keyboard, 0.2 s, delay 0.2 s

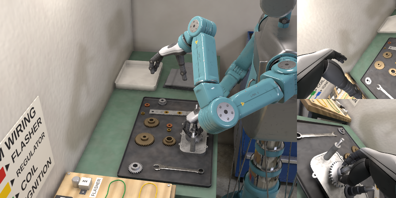R 180 1030 1256, 0 100 0, -99 0 -12, 26, tips 15 25 124, 25 66 125, 6 66 125. L 56 626 1098, -6 100 0, 90 5 -43, 96, tips 15 12 123, 23 -106 124, 6 -106 125. Base. Camera 1089, -1 56 83, 100 3 0

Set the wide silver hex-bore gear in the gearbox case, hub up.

R> f5 x15 thumb 1 4 -1 index 0 -2 0 middle 0 -2 -1
